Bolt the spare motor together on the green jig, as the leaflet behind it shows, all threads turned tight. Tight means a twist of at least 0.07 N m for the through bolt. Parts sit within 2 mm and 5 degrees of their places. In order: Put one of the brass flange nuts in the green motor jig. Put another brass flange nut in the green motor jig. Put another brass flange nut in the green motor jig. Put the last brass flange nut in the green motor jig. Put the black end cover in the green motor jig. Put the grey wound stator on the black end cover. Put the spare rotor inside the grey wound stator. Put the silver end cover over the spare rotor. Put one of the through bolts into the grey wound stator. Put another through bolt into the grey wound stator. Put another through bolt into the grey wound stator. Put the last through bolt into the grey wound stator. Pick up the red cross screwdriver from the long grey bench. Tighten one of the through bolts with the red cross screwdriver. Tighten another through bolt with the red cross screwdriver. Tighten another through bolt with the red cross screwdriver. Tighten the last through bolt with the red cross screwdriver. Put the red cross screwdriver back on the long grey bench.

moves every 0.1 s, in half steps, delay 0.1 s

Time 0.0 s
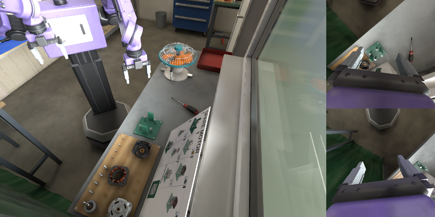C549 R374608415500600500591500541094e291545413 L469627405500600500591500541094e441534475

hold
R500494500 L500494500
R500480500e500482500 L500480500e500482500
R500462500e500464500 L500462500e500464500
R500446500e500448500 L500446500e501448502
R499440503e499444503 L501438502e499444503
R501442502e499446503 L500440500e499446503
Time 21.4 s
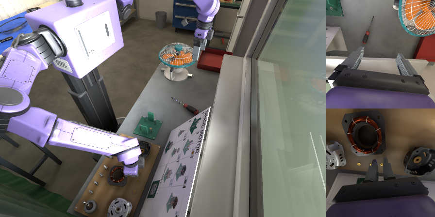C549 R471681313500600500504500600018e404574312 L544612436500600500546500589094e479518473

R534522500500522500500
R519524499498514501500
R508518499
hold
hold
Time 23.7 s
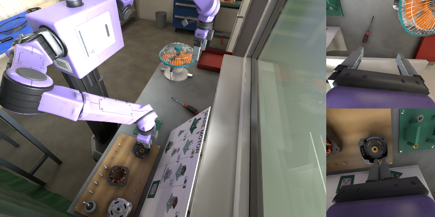C549 R483671343500600500531500595009e421565320 L544612436500600500546500589094e479519473

R528480624500516500500e565480552
R528482626502516499500e565482559
R526484620502516499500e561486560
R522506598502514499500e558502557
R516530571500510500500e547520544
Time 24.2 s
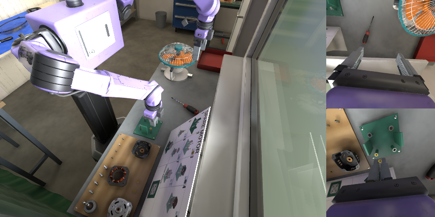C549 R488668368500600500541500591009e435561332 L544612436500600500546500589094e479519473

R508542538
R503538514
R499522503
R500510500
hold
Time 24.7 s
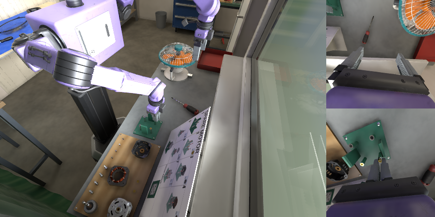C549 R491674380500600500547500588009e442565339 L544612436500600500546500589094e479519473

hold
hold
hold
hold
hold
R500502500500502500500
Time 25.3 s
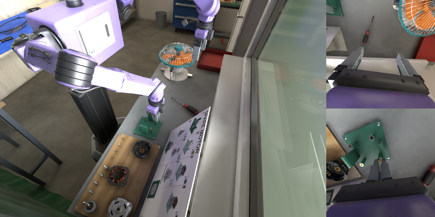C549 R491674380500600500546500589009e442565339 L544612436500600500546500589094e479519473

R500506500
R500508500
hold
R499506498
hold
R500504500
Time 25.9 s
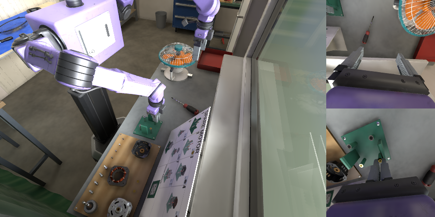C549 R491675380500600500547500588009e442566339 L544612436500600500546500589094e479519473

hold
hold
R500500500
hold
R500500500500500500510
R500500500500500500506
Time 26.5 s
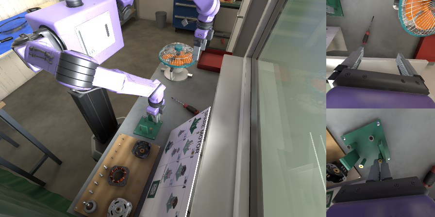C549 R491676380500600500547500588009e442566339 L544612436500600500546500589094e479519473

hold
hold
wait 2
R500496500
R499478498
R497458493
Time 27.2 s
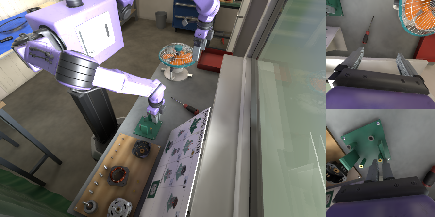C549 R491676380500600500547500588015e442566339 L544612436500600500546500589094e479519473

R489452466500498500500e464470467
R480458431500496500500
R469480401500494500500
R464498383500492500507e431502436
R462510377500492500500e427512438
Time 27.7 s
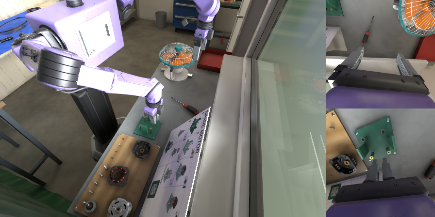C549 R488668370500600500546500589015e434560332 L544612436500600500546500589094e479519473

R464512377500492500500e427516442
R462514377500494500500e428514450
R463514375500494500500e430518456
R461514376498494501500e432522462
R463512375498492501500e432520466
